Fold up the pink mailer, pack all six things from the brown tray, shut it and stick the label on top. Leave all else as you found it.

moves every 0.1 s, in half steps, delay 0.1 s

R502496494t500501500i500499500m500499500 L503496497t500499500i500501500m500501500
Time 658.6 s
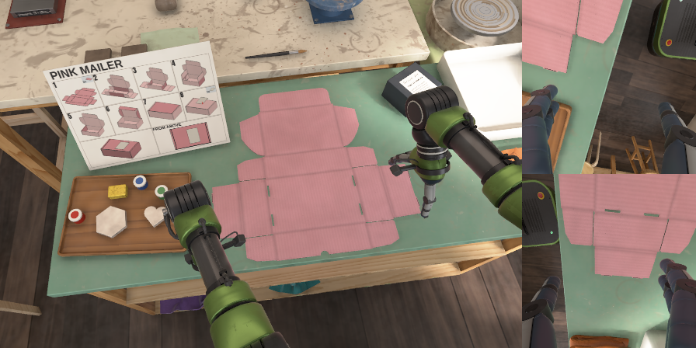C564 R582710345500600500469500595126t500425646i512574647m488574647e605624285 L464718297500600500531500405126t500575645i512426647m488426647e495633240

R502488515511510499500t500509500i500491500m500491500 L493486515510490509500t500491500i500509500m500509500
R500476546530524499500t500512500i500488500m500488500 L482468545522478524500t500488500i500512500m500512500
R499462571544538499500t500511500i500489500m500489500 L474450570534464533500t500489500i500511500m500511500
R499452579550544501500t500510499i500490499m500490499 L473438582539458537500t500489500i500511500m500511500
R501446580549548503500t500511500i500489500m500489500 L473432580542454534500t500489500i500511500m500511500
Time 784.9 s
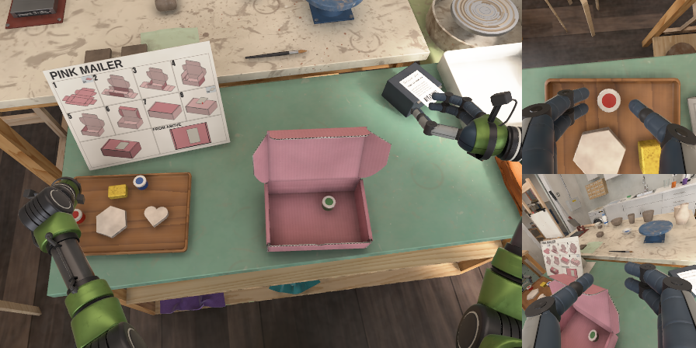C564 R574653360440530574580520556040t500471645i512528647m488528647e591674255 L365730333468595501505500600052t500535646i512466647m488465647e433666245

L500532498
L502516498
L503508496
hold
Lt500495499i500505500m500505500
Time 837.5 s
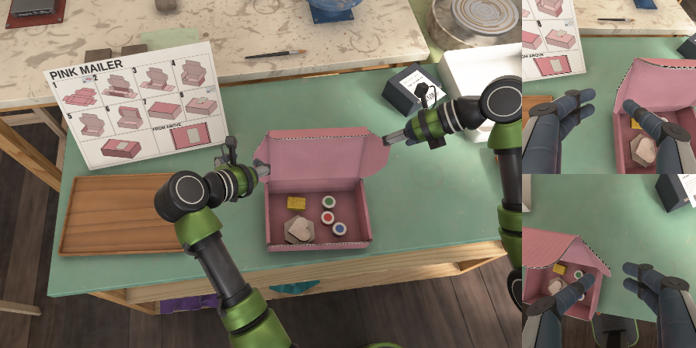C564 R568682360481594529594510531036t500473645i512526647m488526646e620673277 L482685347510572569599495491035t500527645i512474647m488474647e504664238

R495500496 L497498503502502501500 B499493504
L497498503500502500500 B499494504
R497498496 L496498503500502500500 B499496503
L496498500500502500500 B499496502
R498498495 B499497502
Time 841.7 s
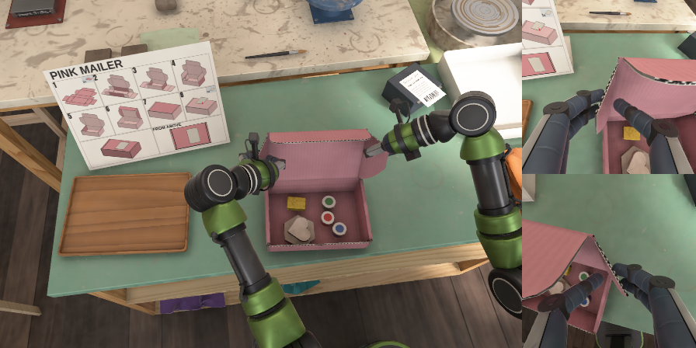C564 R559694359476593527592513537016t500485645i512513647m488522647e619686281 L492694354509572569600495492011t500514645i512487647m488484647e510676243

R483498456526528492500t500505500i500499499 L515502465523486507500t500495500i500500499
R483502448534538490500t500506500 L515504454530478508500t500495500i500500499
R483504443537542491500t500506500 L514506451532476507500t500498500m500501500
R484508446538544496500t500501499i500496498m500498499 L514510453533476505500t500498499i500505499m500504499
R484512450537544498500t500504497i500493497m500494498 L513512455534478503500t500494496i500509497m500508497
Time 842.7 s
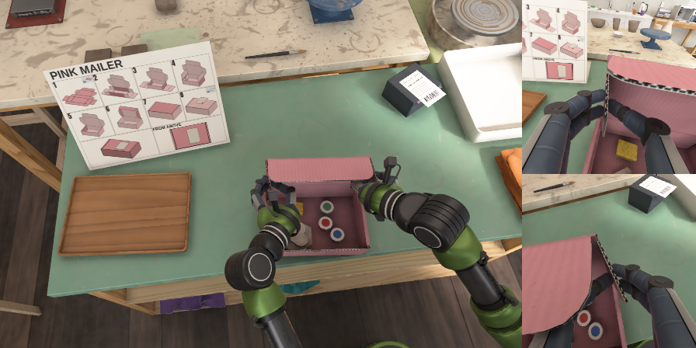C564 R553697341504571571600502493000t500498642i512510645m488517645e626697248 L497697338486538592599499516000t500504643i512488646m488488645e527695210

R503530461537500502500t500507497 L504532464533502500500
R502534463537498502500 L503536466533502500500t500491496
R503538466537498502500 L504540469533502500500
R504540469538496500500 L503542470532504502500
R507544472537494498500 L502546472531508504500
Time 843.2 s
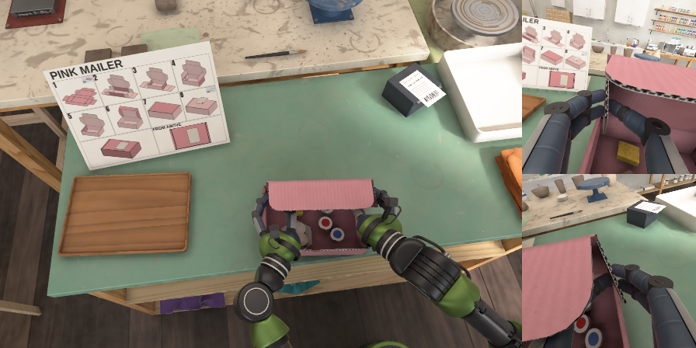C564 R553702333503548588600505493000t500497642i512509645m488516645e638698237 L497702330486512598599495515000t500504643i512489646m488489646e532698199

R507550472535490497500 L500548473531510506500
R505548471533490496500 L499546475529508505500
R502536477521492497500 L499534479521506503500
L500520487
R499512493503498499500i500488495m500493498
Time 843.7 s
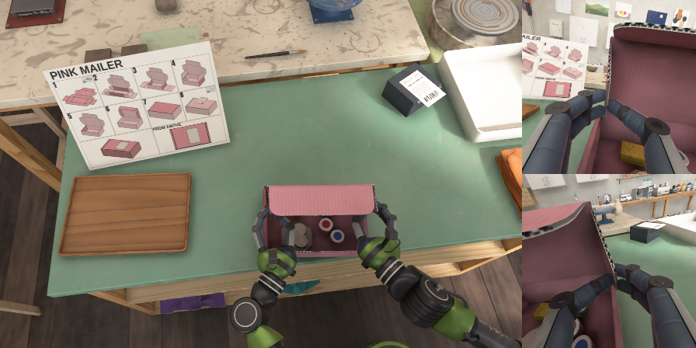C564 R555709328499524597600504500000t500498642i512511646m488516645e648698231 L497710326491489599600496509000t500504643i512489646m488489646e532698199

Rt500506497
hold
hold
R498502499497502501500 L503502499498500499500
R497496501499504502500 L504496500
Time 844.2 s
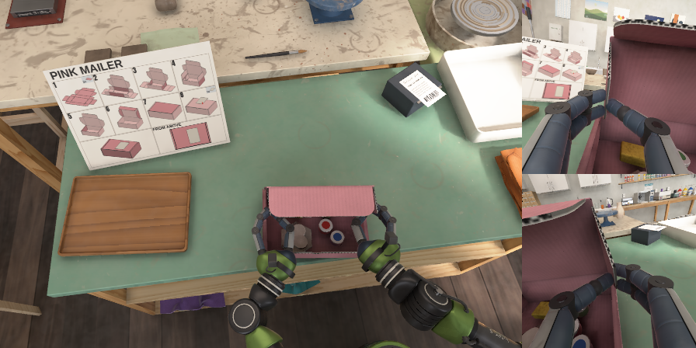C564 R555710328498522598600504501000t500498642i512511646m488516645e648698231 L497710325491487599600496508000t500504643i512489646m488489646e531698199

R493494501498506504500 L505492503498498499500
R488492501496508503500i500487495 L507490503498496499500
R486492502496510503500 L510490503498496499500
R484494501498510504500i500487494m500494498 L511492501498496499500
R484496501500510504500 L511496501498496499500
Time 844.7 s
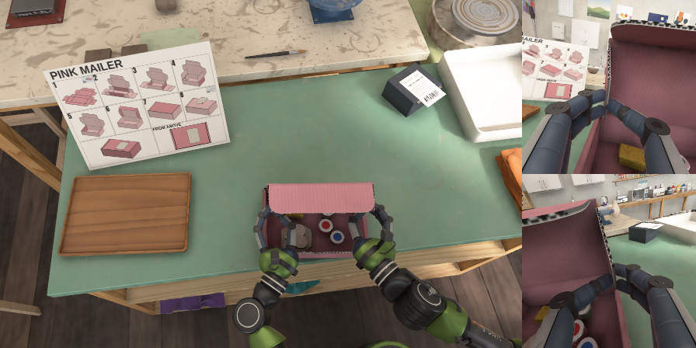C564 R553708328503524597600506495000t500498642i512511646m488515645e645698233 L498709326489489599599496511000t500504643i512489647m488489646e533698198

R485498499500510504500 L509498500
hold
R496500500 L504500500501500498500
Ri500485494m500496499
hold
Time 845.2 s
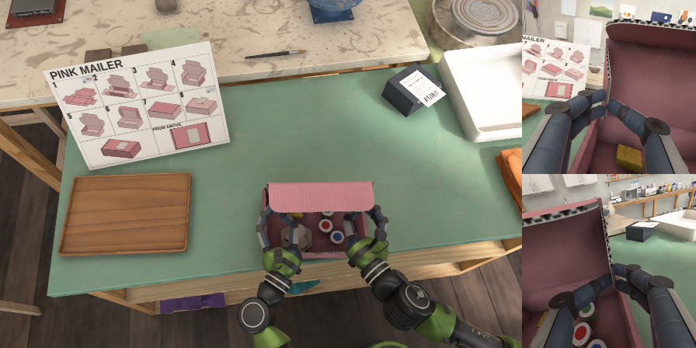C564 R551708329508524597599508490000t500498642i512512646m488514645e641698235 L499708326486490599599495513000t500505643i512489647m488489645e534698197

hold
R496500498 L501498498497500501500
R493500497498498499500 L502498496496500500500
R491502496497498501500 L501502494
R494506495496496500500 L502504492496502498500
R496510494 L503508493495502497500
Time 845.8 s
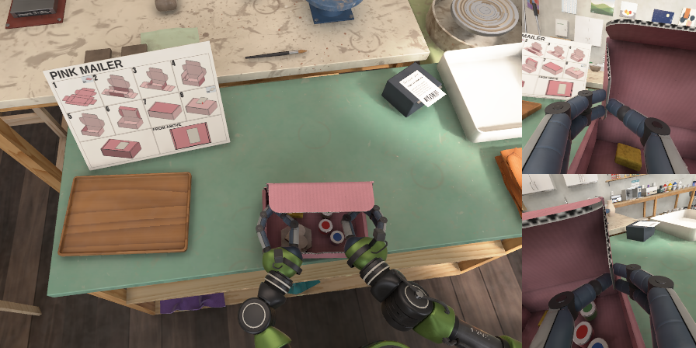C564 R550708328507525597599508490000t500497643i512512647m488514645e641698236 L499708326486492599599495514000t500505644i512489647m488489645e534698196

R502512496496496500500i500484493m500498500 L503512493494502499500
R504514500 L504516495494502499500
R507516508496496500500 L507518499494502499500
R509518513 L507520503494502499500
R510520516496496500500 L508522506494502499500
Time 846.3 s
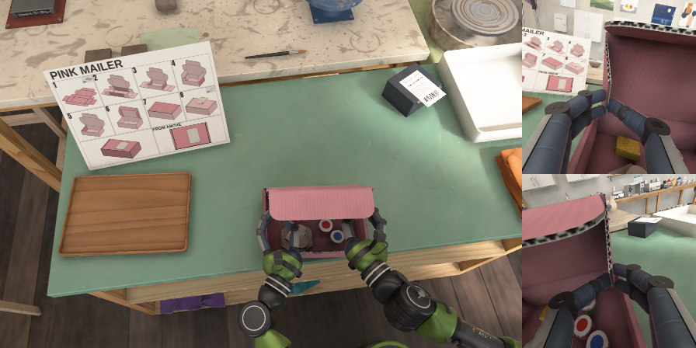C564 R550710328505527596599508492000t500497643i512511646m488514645e642698235 L499711325487495599599494513000t500505644i512489646m488489646e534698196

R510520516 L505524507492502498500
R512520517496498500500 L505524507
R510518511496498500500 L503522504492502498500
R508516506496496500500 L503518504
R505510503 L502512501494500499500m500505498
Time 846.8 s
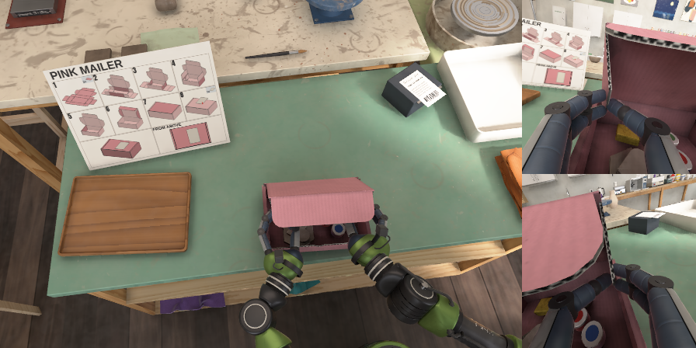C564 R552714331503530595599508494000t500497643i512511646m488514646e643698234 L500715326487499599599493513000t500505644i512489646m488490645e534698197

hold
hold
hold
L504504497t500495497i500506498m500503499
L503504493t500501500i500501500m500501500
L505502489t500501500i500499500m500498500
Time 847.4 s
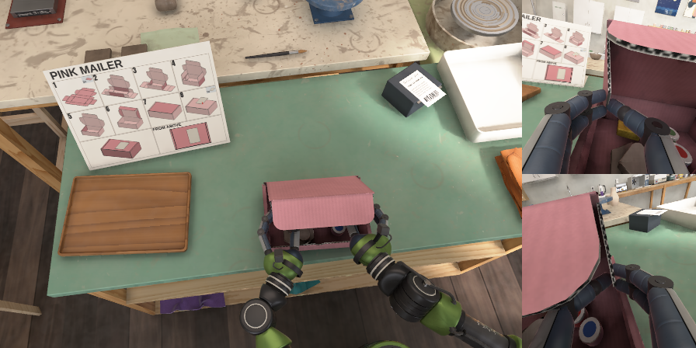C564 R553716332502531595600508495000t500497643i512510646m488514646e643698234 L500716326487502599599493513000t500505644i512489646m488490645e534698196

L505498480m500499500
L508486446496500498500t500501500i500499499m500497500
L512478410491496496500t500503500i500498499m500496500
L526480390475488488500t500515501i500489500m500487501
L541482391459482480500t500524501i500479500m500479501
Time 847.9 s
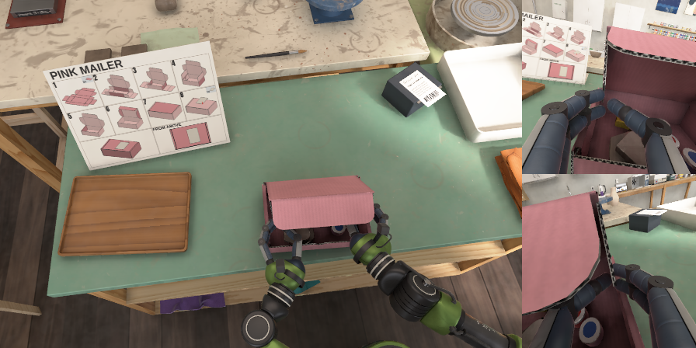C564 R553716332502531595600508495000t500497643i512510646m488514646e643698234 L501715318486505599599492514003t500507644i512486646m488488645e538698189

L548470414448476475500t500530501i500474500m500473501
L546452442446474474500t500530501i500473500m500471501
Ri500487494 L540422481446474474500t500523500m500479500
L534400512448474475500m500489500
L529384532448474475500
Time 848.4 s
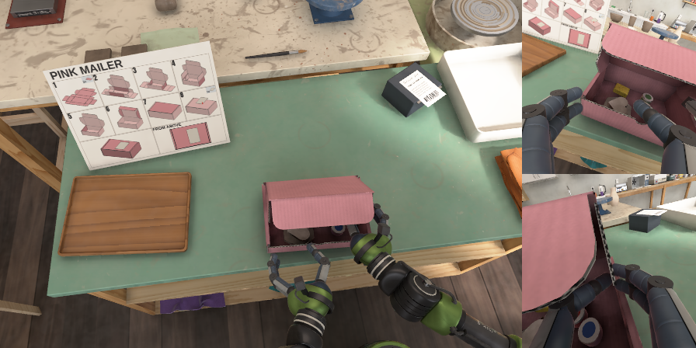C564 R553716332502531595600508495000t500497643i512510646m488514646e643698234 L511708301475543587593485534073t500545646i512454647m488455647e548696171

L527384540446472474500m500499500
L525408545443470471500
L523438549441468470500
L522468555440470471500
L521482559440472471500
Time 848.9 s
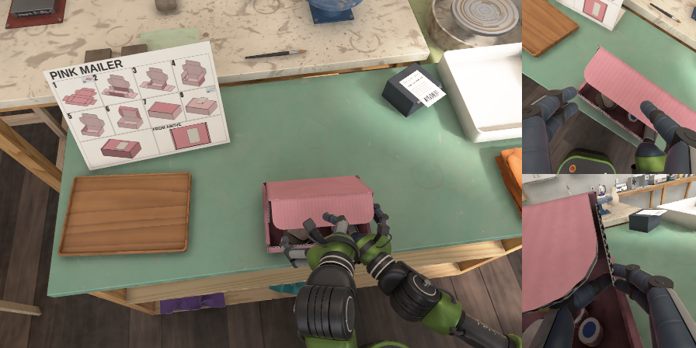C564 R553716332502531595600508495000t500497643i512510645m488514646e643698234 L517687309473579555580487559082t500551645i512451647m488451647e535698202

L520490561442472472500
L520492561442472472500
L520492561442472472500
L519494558442472472500
L515516547450476476500
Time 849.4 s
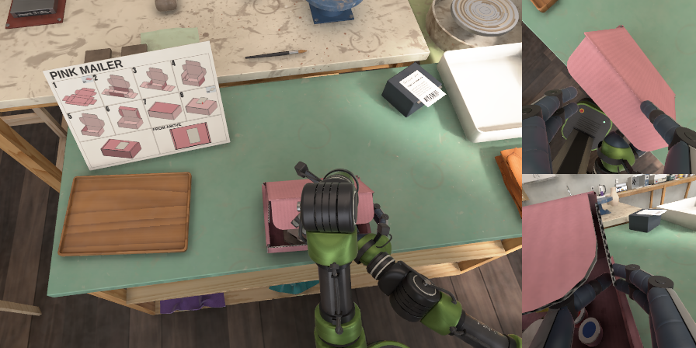C564 R553716332502531595600508495000t500497643i512510645m488514646e643698234 L522685323487599503562505578082t500551645i512451647m488451647e529681243

L513538533459480480500
L508540515474488485500
hold
L500506500
hold
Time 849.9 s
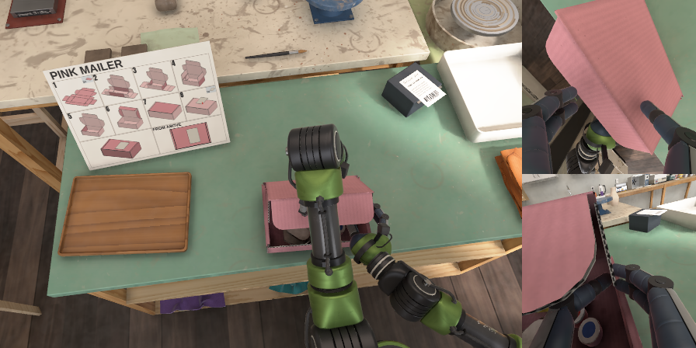C564 R553716332502531595600508495000t500497643i512510645m488514646e643698234 L524691328500598478554518582082t500551645i512451647m488451647e528674251

hold
R500500496t500506497i500490496 L498510495503510499500
R500500491t500502499i500496499m500499500 L498518490503520499500
R500498487t500499500i500501500m500501500 L498516490505518498500
R500494478t500498500i500502500m500502500 L499508493507512499500t500497500i500503500m500502500
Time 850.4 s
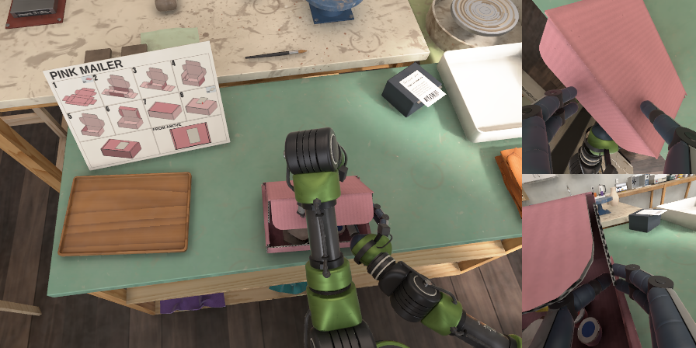C564 R553716331502531595600508495000t500496643i512511646m488515646e644698234 L524693328499598480561517578082t500551645i512451647m488451647e527676250

R505474449t500497500i500503500m500503500 L500502496509504500500t500495500m500503500
R517458419t500496500i500503499m500505500 L502502496508502502500t500489500i500508500m500507500
R547462407t500485502i500511500m500511501 L502502496508502502500t500483499i500513500m500512499
R579480418t500484502i500510501m500508501 L502502496508502502500t500482498i500515499m500512499
R607492458i500507501m500503501 L502502496509502500500t500486498i500513499m500511499
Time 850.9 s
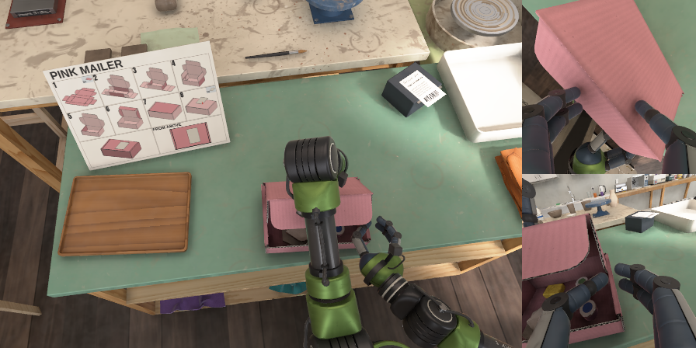C564 R560710316502531595600508496021t500483645i512520646m488523646e656696230 L524694328498599486563512577060t500538645i512459647m488462646e528678247

R617494501502502496500t500493501 L501504494513502502500t500495500i500506500m500503500
R602492547504508478500t500495500i500503500m500501500 L502518483525502503500t500502501i500501500m500498500
R576492577509516458500 L501532470540502504500t500505501i500499500m500495500
R555492593511518441500t500497500 L501544461551502505500t500498500i500506500m500503500
R548492599509518435500 L501548461556504504500t500497500i500506500m500504500
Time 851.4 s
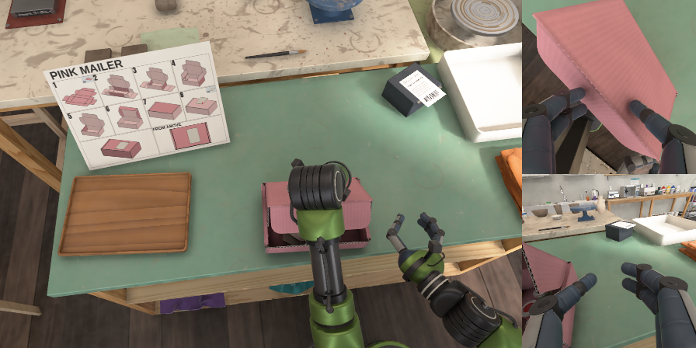C564 R580709323511527596599493490032t500475645i512525646m488525647e664693221 L524697325496600504563499577057t500536645i512461646m488463646e529684239

R548492599505514434500 L501550465557504505500t500497500m500504500
R549494601501510434500 L502552468556504507500t500498500i500504500m500501500
R548498603497504432500 L503554470556502507500t500499500m500499500
R547500605493498432500 L502556472552502507500
R546504607487492434500 L501550474534498503500i500503500
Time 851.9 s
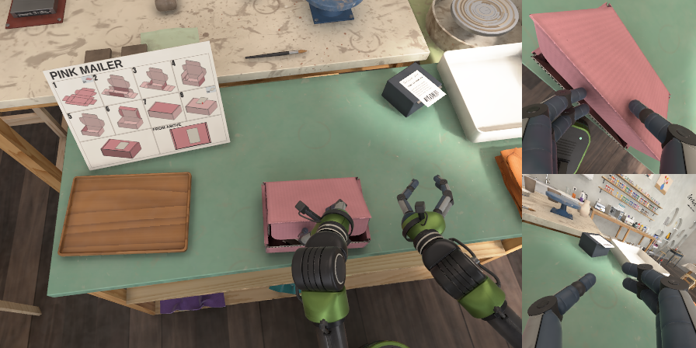C564 R591707346529514595582446482034t500474645i512525646m488525647e649697226 L525708319492589546566470569053t500535645i512463646m488467646e534697207

R548506607484488437500 L501540479508496497500t500500501
R548510607480482439500 L502526481481492493500t500502500i500499500m500497500
R548514607477476442500 L502518481463490489500t500503500m500496500
R550518604475468446500 L502520481463488489500t500512500i500489500m500487501
R550520599475462450500 L503528479469488490500t500512500i500488500m500487500
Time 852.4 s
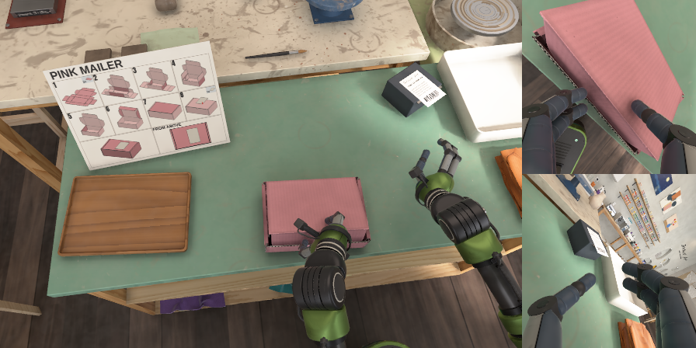C564 R601710370523513596548413500034t500474645i512525646m488525647e637698239 L525715315493591542561471573058t500539645i512463646m488464646e536698198

R553522594477456456500 L502542483466492493500t500512500m500490500
R553522588477452460500 L502548487460498496500t500508500
R554520581479448465500 L500536496468502498500
R556518573482444469500 L501514498
R558512559485440475500 L497474492
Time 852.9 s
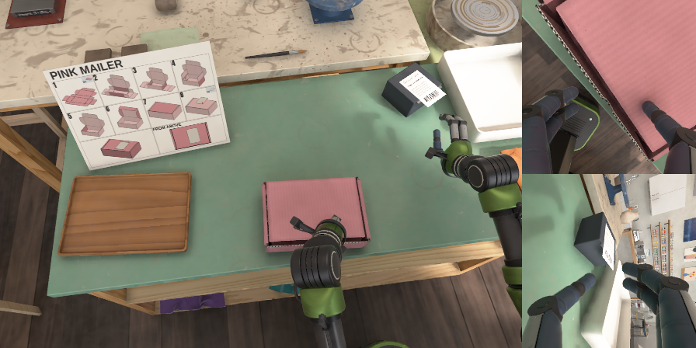C564 R612715391495527596513405527034t500474645i512525646m488525647e634696256 L525723312497598518557487581083t500553645i512452646m488452646e535697206

R562504547488438479500 L489446486t500499500
R565494536494436486500 L468426487499500502500t500497500
R566488525499436488500 L452430488t500496500
R556486513502444492500 L460452492
R542488509503456495500
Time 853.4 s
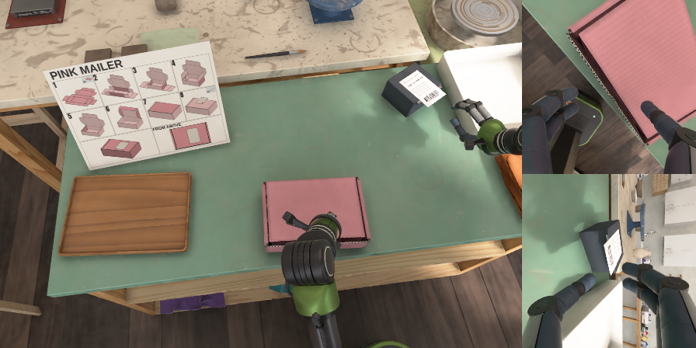C564 R626716400455535582485406532034t500474645i512525646m488525647e640691273 L520712310496598517557488581081t500551645i512452646m488452646e533696210

R516502512502474496500
R494520522
R478532527502498501500
R474534527
R482522518
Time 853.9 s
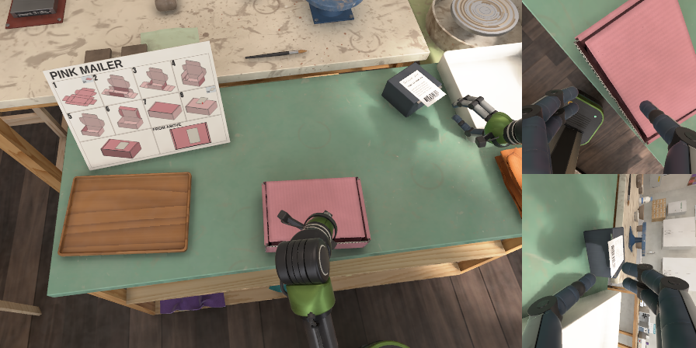C564 R627719405443535575479406528034t500474645i512525646m488525647e644687282 L518710309496599517557488581081t500550645i512452646m488452646e532696211

hold
hold
R499496497
hold
hold
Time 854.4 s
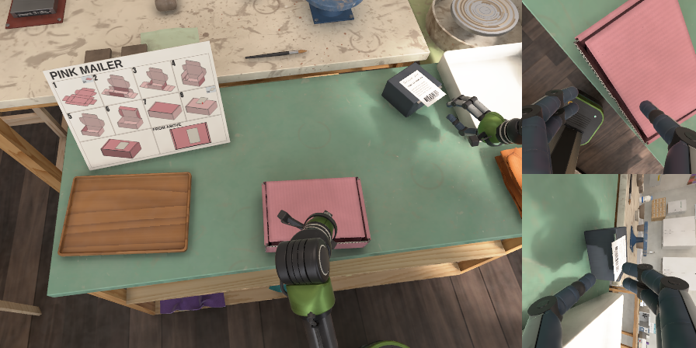C564 R625721407444534575480406528034t500474645i512525646m488525647e643686284 L518710309496599517557489581081t500550645i512452646m488452646e532696211

hold
hold
R499496497
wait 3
R489500508t500504500i500496500m500495500
R481504522i500495500
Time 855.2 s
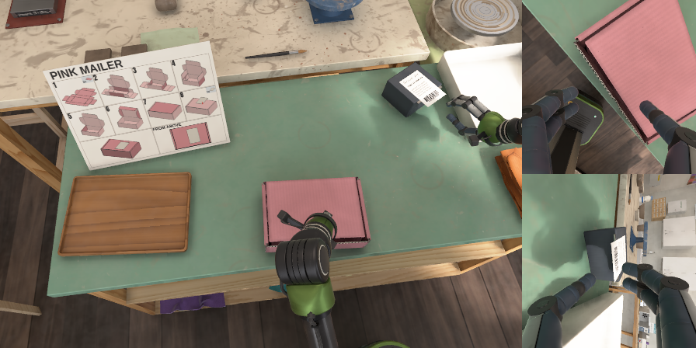C564 R625721407444535575480406528034t500474645i512525646m488525647e643686284 L518710309496599517557489581081t500550645i512452646m488452646e532696211

R475506530t500504500m500495500
R474506532t500504500i500495500m500496500
R474504532t500503499i500498499m500497499
R472502531t500502500i500498500m500498500
R477500525t500503499i500497499m500496499
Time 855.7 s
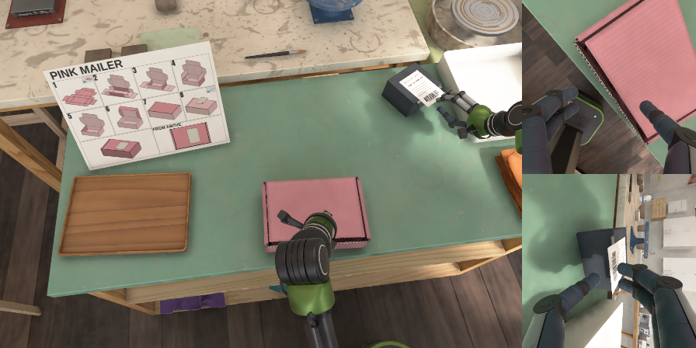C564 R620723414443534575480406528022t500480645i512519646m488519646e642682290 L518710309496599517557489581081t500550645i512452646m488452646e532696211

R482500518t500501501i500499501m500500501
R491500509t500503499i500497499m500497499
R496498505t500499501i500501501m500501501
R498496499m500501500
Rt500502501i500497501m500497501
